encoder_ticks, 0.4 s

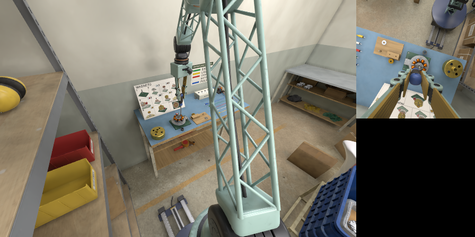R joints 19 33 95 0 52 -28, 779 -259 261, 0 0 -100, -16 99 0, 31. Torso joints 165. Base. Camera 54 169 745, 67 -37 -64, -49 -87 0
2264,2425,3125,2046,2641,1728,31,165,0,0,2048

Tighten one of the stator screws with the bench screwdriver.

2265,2425,3126,2047,2641,1294,1,165,0,0,2048
